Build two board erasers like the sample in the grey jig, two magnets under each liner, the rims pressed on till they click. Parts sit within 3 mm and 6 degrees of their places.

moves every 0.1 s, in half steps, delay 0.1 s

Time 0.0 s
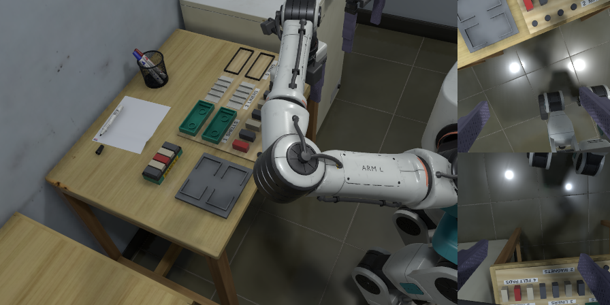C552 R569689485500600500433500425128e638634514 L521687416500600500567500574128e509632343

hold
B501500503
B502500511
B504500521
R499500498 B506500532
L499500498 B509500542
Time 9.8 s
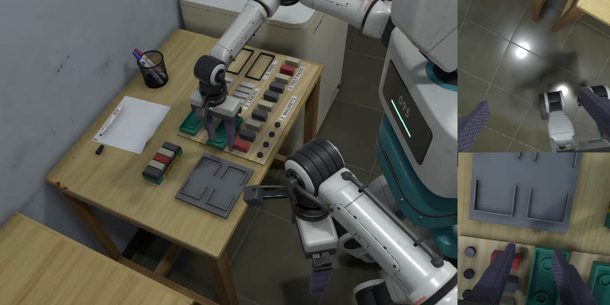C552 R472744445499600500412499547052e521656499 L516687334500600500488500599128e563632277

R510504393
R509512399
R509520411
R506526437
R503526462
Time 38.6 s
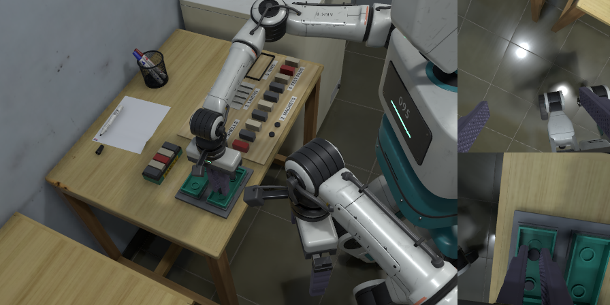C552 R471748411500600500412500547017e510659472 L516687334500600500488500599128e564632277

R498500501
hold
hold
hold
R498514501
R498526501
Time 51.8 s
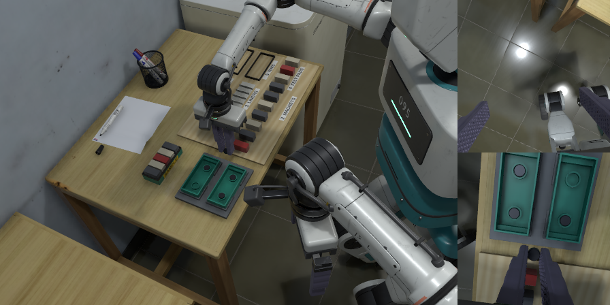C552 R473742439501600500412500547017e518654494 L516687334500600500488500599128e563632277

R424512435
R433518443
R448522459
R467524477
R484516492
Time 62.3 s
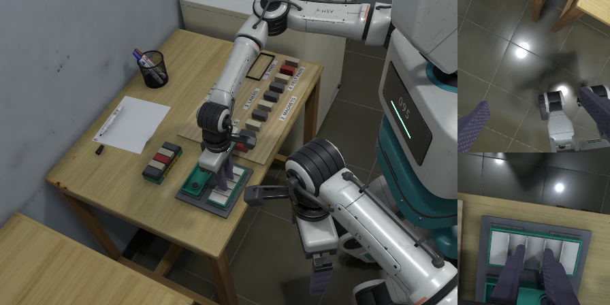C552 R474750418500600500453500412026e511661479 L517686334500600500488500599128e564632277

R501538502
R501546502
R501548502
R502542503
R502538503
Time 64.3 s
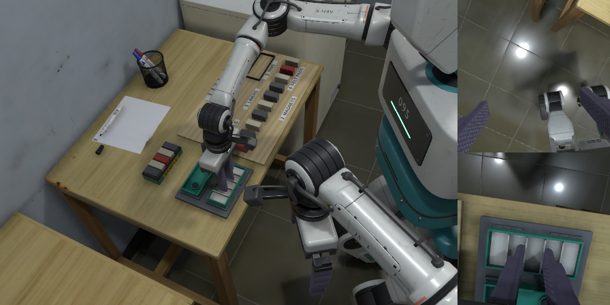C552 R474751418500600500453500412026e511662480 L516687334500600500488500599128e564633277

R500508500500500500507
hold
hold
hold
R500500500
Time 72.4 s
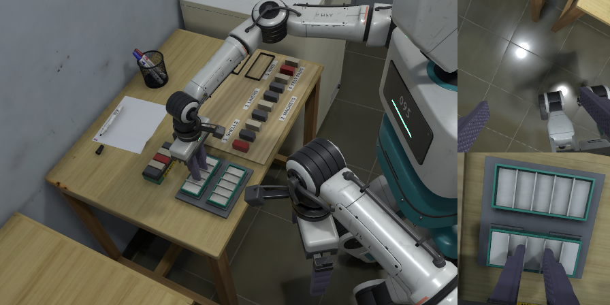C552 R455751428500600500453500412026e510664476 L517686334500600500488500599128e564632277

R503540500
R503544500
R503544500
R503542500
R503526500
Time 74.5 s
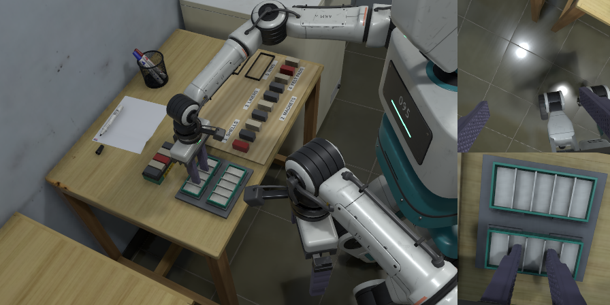C552 R455752428500600500453500412033e510665475 L516687334500600500488500599128e564632277

R501498502
R501484502
R501468502500502500500
R509468508500516500500
R518478519500530500526
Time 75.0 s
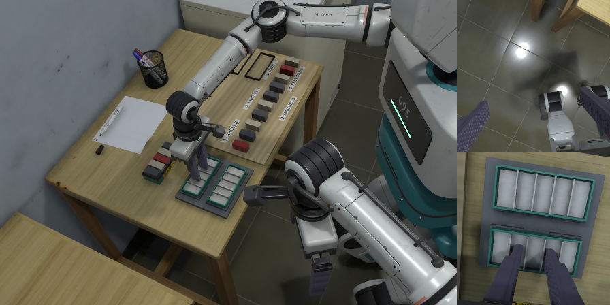C552 R456748428500600500452500412033e510663476 L516687334500600500488500599128e564632277

R524486527500536500500
R529490531500536500500
R532494531502536499500e516484540
R532496531500536497500e517484538
R532498531499536498500e518488539
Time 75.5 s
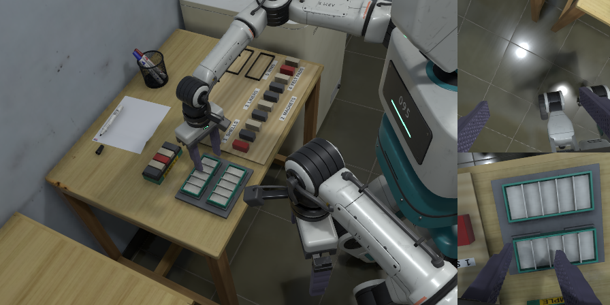C552 R464744436500600500424500435059e515657489 L516686334500600500488500599128e563632277

R530498532500536500500e520490538
R529498531500536500500
R530498532502538499500
R530498532502536499500
R532500531499536498500
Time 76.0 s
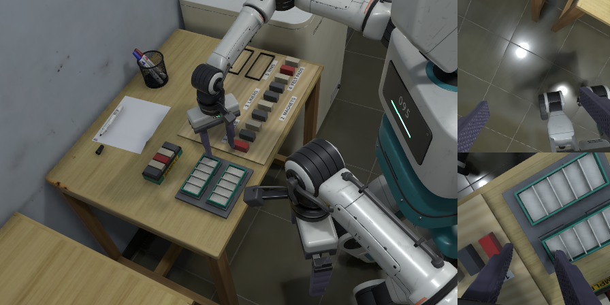C552 R471744444500600500407500462059e520655498 L516687334500600500488500599128e564632277

R532502531499536498500
R530502532500536500500
R530502532500536500500
R530504532502536499500
R530506532502536499500
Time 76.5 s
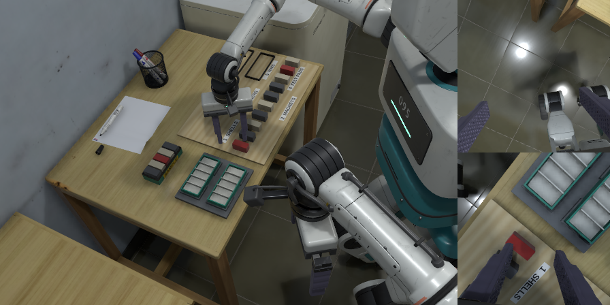C552 R481744454500600500400500500059e529655509 L516687334500600500488500599128e564632277

R530506532500536500500
R528506529500536500500
R525508526500536500500e523496520
R519512518499536498500e515498513
R510510510499534498500
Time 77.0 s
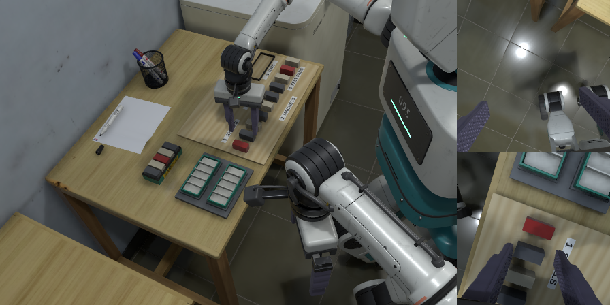C552 R489746462500600500406500535059e536656516 L516687334500600500488500599128e564632277

R504508505502520499500
R501504502502506499500
hold
hold
R500518500
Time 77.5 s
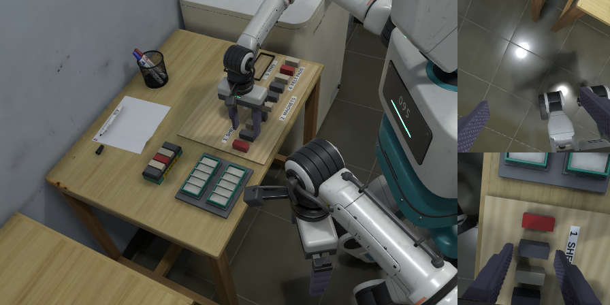C552 R490747463501600500412500547059e536656517 L516687334500600500488500599128e563632277

R500534500
R500530500500500503500
R500516500
R502508499500500500500
R500502500
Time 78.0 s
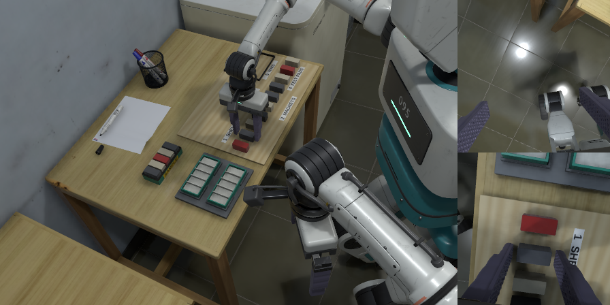C552 R490753463499600500412500547059e535658516 L516687334500600500488500599128e563632277

hold
R500498500500500500485
R500500500
hold
hold
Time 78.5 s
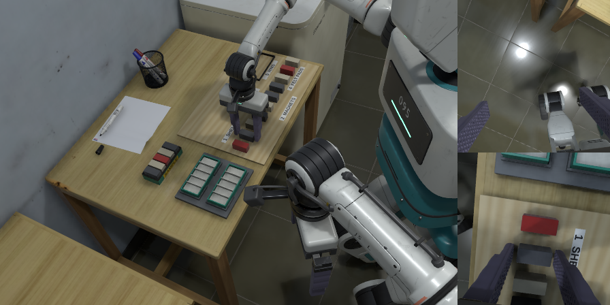C552 R490753463500600500412500547046e535658516 L516687334500600500488500599128e564632277

R500498500
R500486500
R498472497
R494462479
R490460457
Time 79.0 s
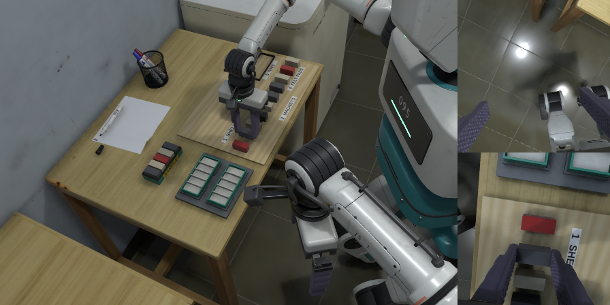C552 R489749462500600500412500547046e535657516 L516687334500600500488500599128e563632277

R482468438
R479482425
R478492420e450490440
R478496420e455492439
R478502426e459496438
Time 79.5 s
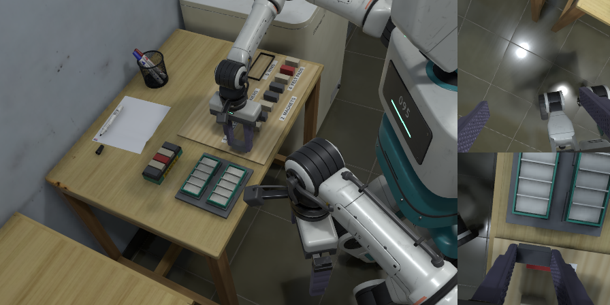C552 R483743441500600500412500547046e522653501 L516687334500600500488500599128e563632277

R480508432
R486512450
R491514469
R495510487498502501500
hold
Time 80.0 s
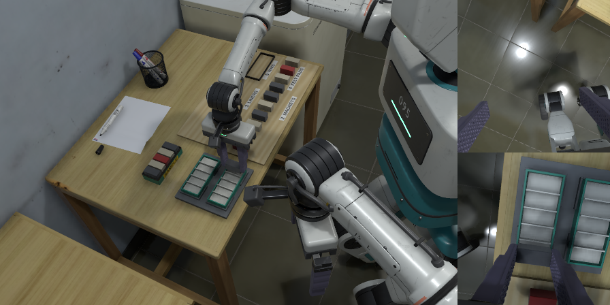C552 R480746429500600500412500547046e516655491 L516687334500600500488500599128e563632277

hold
hold
R500500500
hold
R501502502500498500500
R502506503
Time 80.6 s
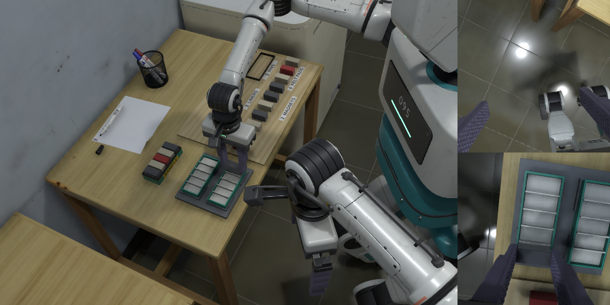C552 R480746429500600500412500547046e516655490 L516687334500600500488500599128e564632277

R501512502
R500514500
R500514500
R500510500
hold
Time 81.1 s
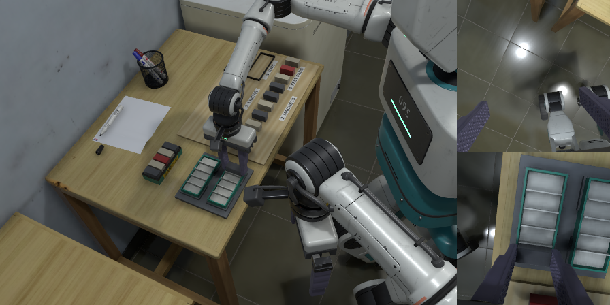C552 R480749429500600500412500547046e516656490 L516687334500600500488500599128e564632277

R500502500
hold
hold
R500502500500500500508
hold
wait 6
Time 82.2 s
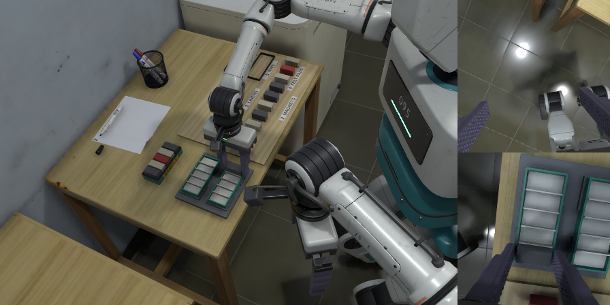C552 R480749429500600500412500547054e516657490 L516687334500600500488500599128e564632277

R500488500
R500470500
R506460518
R517466550
R526478579500500500505
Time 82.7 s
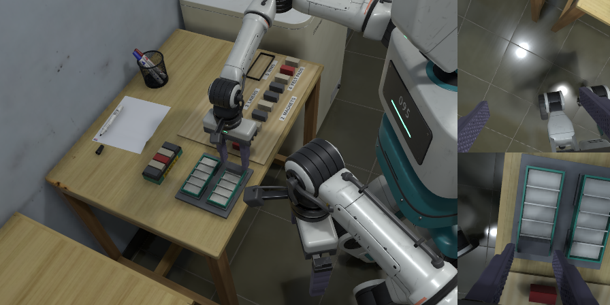C552 R482742434500600500412500547054e519653496 L516687334500600500488500599128e564632277

R532490592
R534498598e562500579
R533504601e567500572
R531510595
R531518588
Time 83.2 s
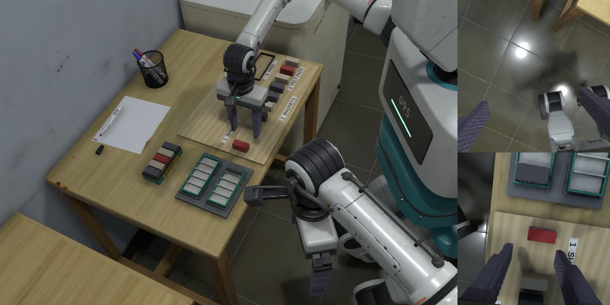C552 R490742458499600499412500547059e533653514 L516687334500600500488500599128e564632277

R524522570
R516526546
R507522525
hold
hold
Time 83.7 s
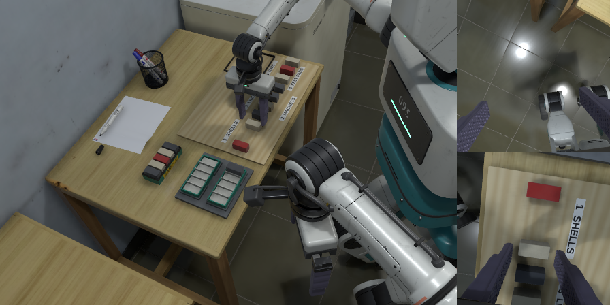C552 R495747472500600500412500547059e546658524 L516687334500600500488500599128e564632277

R500500500
R500500500
R500510500
R499528498
R500532500500502500500
R500524500
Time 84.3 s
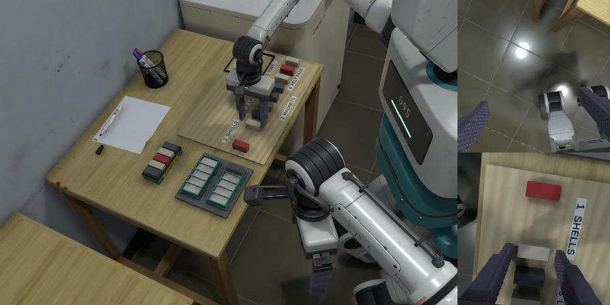C552 R495751472500600500412500547059e544659523 L516687334500600500488500599128e564632277

R500512500
R500504500
hold
R500500500500500500485
hold
hold
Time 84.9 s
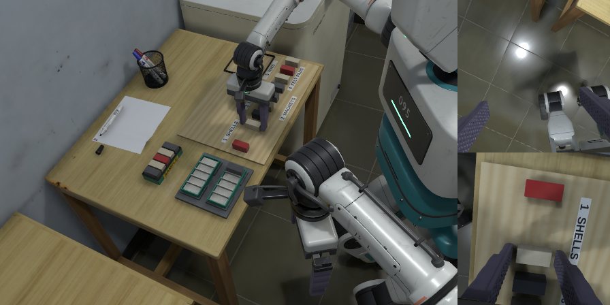C552 R495754472500600500412500547059e544659523 L516687334500600500488500599128e564632277

hold
R500494500
R499462496
R496428488
R492412473e495468494
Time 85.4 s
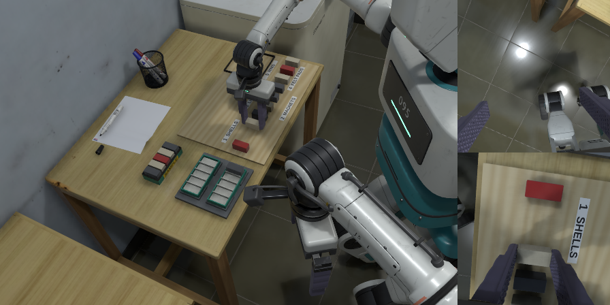C552 R494748472500600500412500547046e545657523 L516687334500600500488500599128e564632277

R486410460
R480420445
R474436429
R470454417
R467470409
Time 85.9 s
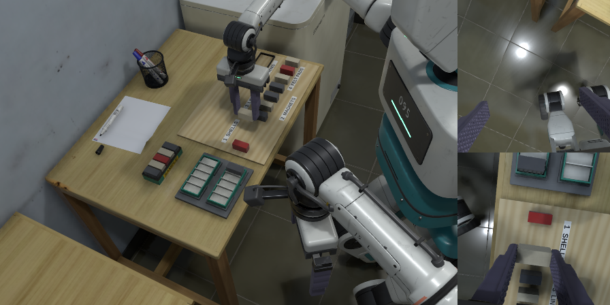C552 R490727459500600500412500547046e537650517 L516687334500600500488500599128e563632277

R467492406e439478426
R467510406
R467532412
R471552421
R479568440
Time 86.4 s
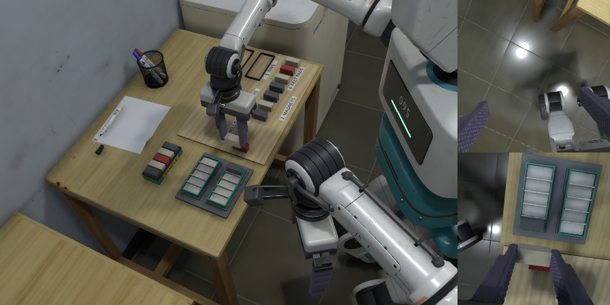C552 R480729431500600501412500547046e518648491 L516687334500600500488500599128e563632277

R486574460
R491564479
R495546494
R500524500
hold
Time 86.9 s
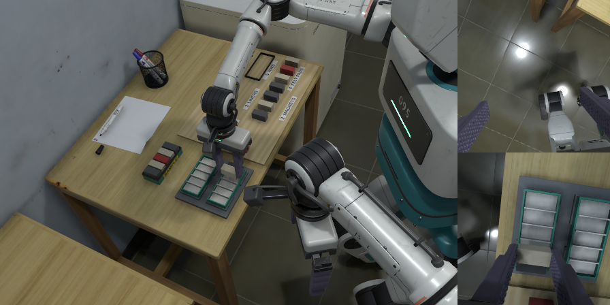C552 R477744423500600500412500548046e514654485 L516687334500600500488500599128e564632277

R500500500
hold
R498500501
R498506501
R500510500500498500500
R502512499
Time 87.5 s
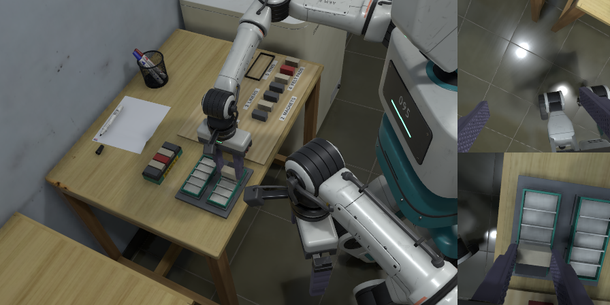C552 R477745423500600500412500547046e514655485 L516687334500600500488500599128e564632277

R500514500
R500514500
R500514500
hold
hold
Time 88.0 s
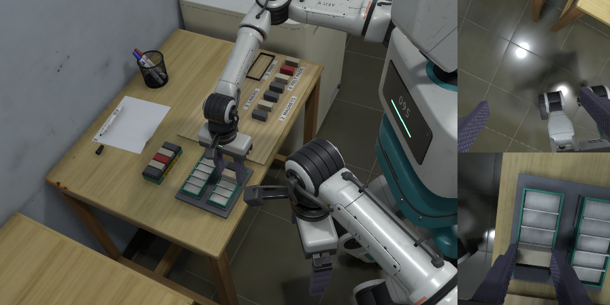C552 R477749423500600500412500547046e513657485 L516687334500600500488500599128e564632277

hold
R500502500500500500508
hold
hold
hold
R499488498e500486497
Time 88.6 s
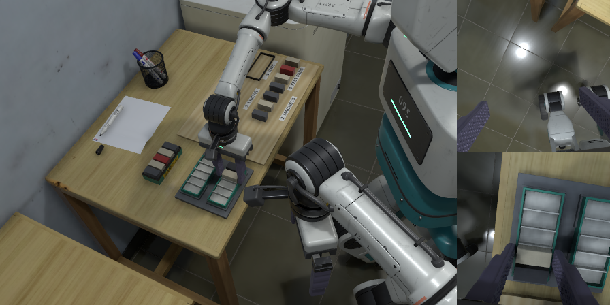C552 R477750423500600500412500547054e513657485 L516687334500600500488500599128e564632277

R499468498
R505460516
R511468547
R517482573500500500505
R521494588
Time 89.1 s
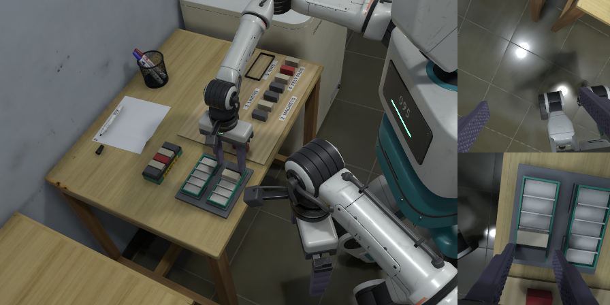C552 R479742433499600500412499547054e518652494 L516687334500600500488500599128e563632277

R522504590
R521514582
R517522563
R509528541
R504522522
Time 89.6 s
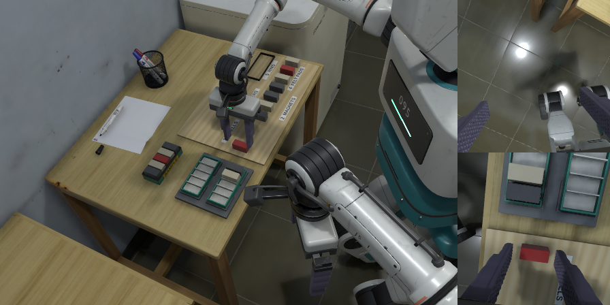C552 R484746452499600500411500546059e528655509 L516687334500600500488500599128e564632277

hold
R500502500
hold
hold
R500518500500502500500
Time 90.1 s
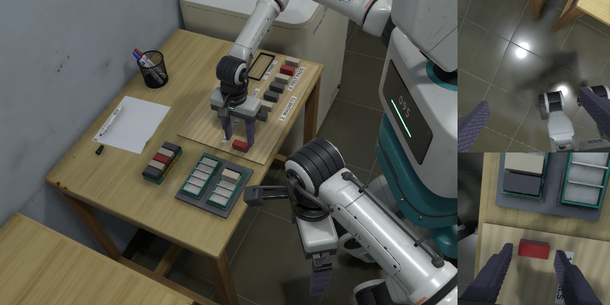C552 R484747453500600500411500546059e528656509 L516687334500600500488500599128e564632277

R500534500e492510493
R500532500e494504492
R500518500e496504495
R500506500
hold
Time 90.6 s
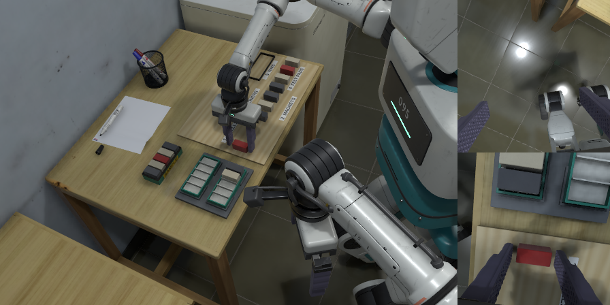C552 R484753453500600500412500547059e527657508 L516686334500600500488500599128e564632277

hold
R500500500500500500485
hold
hold
hold
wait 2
